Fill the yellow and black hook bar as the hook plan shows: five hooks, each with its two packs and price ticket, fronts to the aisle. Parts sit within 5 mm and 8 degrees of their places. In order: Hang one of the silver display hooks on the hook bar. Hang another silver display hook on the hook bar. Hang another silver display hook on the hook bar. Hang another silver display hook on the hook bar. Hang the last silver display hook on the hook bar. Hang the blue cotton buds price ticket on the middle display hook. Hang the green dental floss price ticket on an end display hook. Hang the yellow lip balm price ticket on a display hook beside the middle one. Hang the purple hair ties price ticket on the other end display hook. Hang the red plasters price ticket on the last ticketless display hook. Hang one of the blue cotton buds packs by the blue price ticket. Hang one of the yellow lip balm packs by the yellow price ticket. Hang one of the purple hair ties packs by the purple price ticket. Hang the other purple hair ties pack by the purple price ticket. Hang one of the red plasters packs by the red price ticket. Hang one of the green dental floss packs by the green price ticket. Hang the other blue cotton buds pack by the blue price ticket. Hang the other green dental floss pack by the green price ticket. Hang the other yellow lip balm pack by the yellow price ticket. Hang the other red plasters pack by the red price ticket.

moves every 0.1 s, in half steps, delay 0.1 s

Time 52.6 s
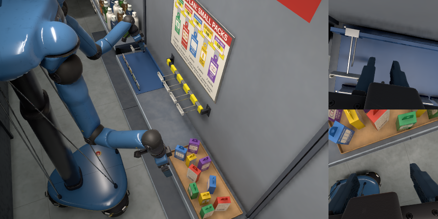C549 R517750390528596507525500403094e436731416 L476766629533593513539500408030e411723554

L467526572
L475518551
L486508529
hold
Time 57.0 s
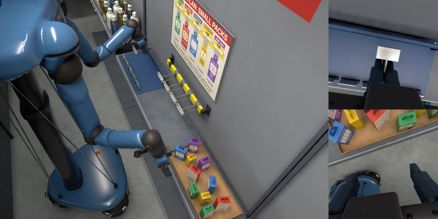C549 R517750390528596507525500403094e436731416 L485757601532594514540500408008e410727542

L539464409
L539462411499502503500
L539462411
L539462411
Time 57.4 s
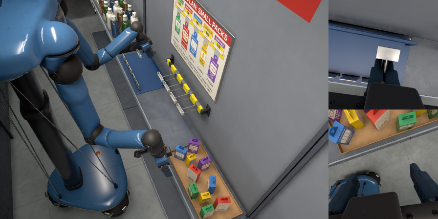C549 R517750390528596507525500403094e436731416 L493749581531594514539501408008e412727536

L538462411
L538462411
L538462411
L538464413498500501500
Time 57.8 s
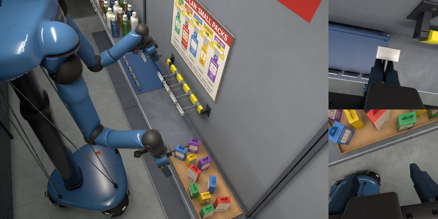C549 R517750390528596507525500403094e436731416 L502740561531594514539501408008e418726532

L536464419
L526472437
L518482458
L507492480
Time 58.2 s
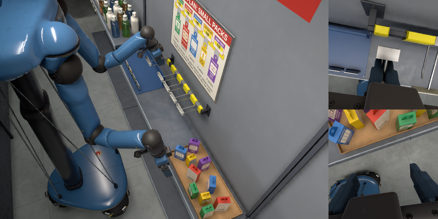C549 R517751390528596507525500403094e436731416 L509733543531594514539501408008e426723527

hold
hold
hold
L509498505
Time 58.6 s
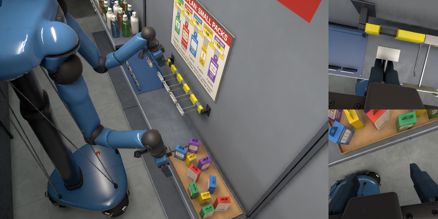C549 R517750390528596507525500403094e436731416 L510732541531594513539500408008e427723526

L519496510
L529494514499500503500
L534496514
L526506511
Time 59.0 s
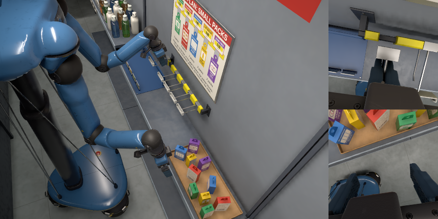C549 R517750390528596507525500403094e436731416 L514732542530594513539500408008e431721527

L513514506
L503516503
L500518500
L500520500
